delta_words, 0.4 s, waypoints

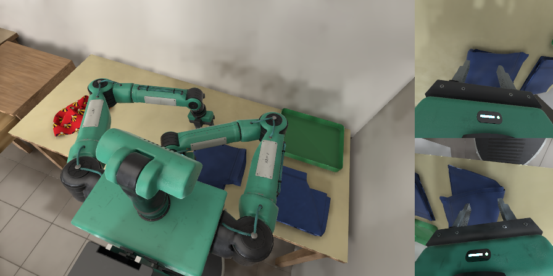R -49 901 411, 27 96 -9, -96 28 6, 65. L 28 901 634, 27 96 -9, 90 -29 -33, 65. Base. Camera 1006, 3 84 55, 100 -4 0

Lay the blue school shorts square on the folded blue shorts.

R left 27 down 10 away 10 tipaway 3 cw 15 tipright 3 L left 24 down 9 away 6 tipnear 1 tipright 1 B500500500
